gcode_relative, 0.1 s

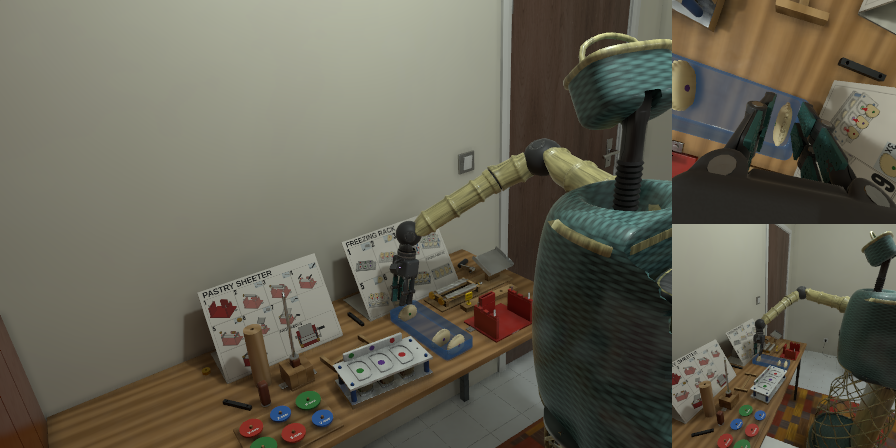R 781 40 103, -3 22 -97, 100 9 -1, 32. Base. Camera -506 886 1046, 83 -41 -39, -48 -87 -11

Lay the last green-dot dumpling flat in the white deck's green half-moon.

G91 G1 X2.0 Y-1.9 Z-1.5 A0.5 B-0.2 C0.2 S31.9
